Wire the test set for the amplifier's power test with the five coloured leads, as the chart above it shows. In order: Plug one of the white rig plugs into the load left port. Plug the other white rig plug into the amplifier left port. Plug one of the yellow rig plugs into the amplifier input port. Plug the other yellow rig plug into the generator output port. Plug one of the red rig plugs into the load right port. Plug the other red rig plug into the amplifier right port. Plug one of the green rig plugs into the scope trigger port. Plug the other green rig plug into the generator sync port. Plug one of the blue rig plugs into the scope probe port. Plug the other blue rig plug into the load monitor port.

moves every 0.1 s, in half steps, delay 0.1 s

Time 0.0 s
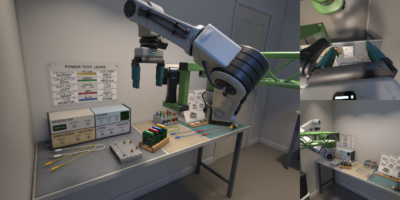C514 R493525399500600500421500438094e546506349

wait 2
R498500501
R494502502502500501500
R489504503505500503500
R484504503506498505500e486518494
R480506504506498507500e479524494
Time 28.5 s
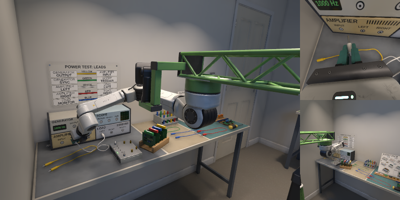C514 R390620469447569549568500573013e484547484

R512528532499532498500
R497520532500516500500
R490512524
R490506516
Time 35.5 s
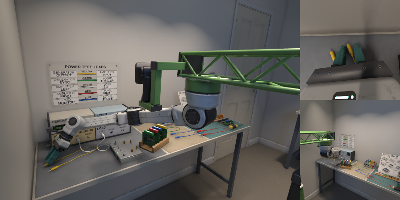C514 R367634438452576457433500574028e477580471

hold
hold
R500500500502500499472
hold
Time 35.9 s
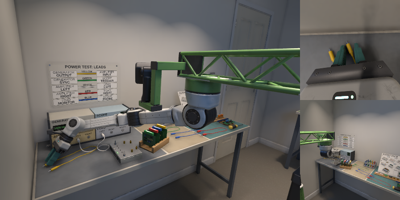C514 R367636438452576457433500574028e477581471

hold
hold
hold
hold
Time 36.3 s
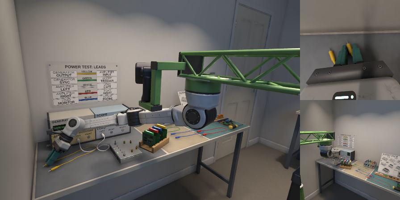C514 R367636438452577457433500574015e477581471

hold
hold
R500488500
R500476500500502500500
R501462504500510500500
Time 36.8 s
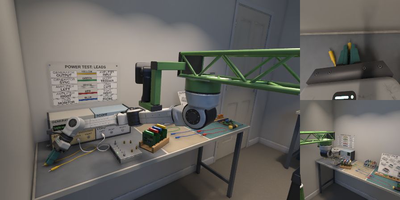C514 R367635438452577457433500574011e477580471

R502456508500520500500
R503458518500538500500
R504468522500552500500
R506476525500556500500
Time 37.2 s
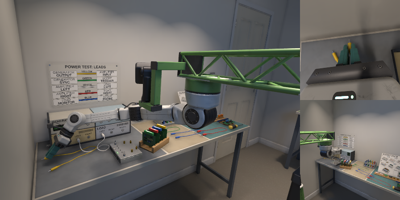C514 R368627440446577465446500584010e480573477

R506480527498558501500
R508484527498558499500
R511486528499558498500
R511490530499560498500
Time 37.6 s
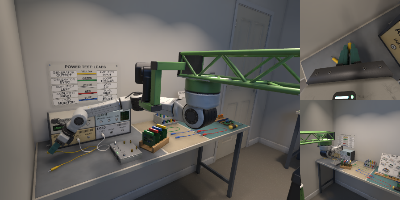C514 R369623446436576490484500599010e481558481

R510490533500564500500
R510496534500566500500
R512500532500566500500
R514506533500566500500
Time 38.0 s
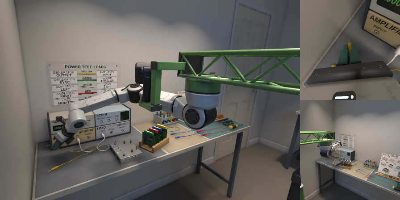C514 R371621453438576519529500596011e477546475

R514510531500566500500
R512514532499562498500
R509516531499558498500
R503516532500546500500
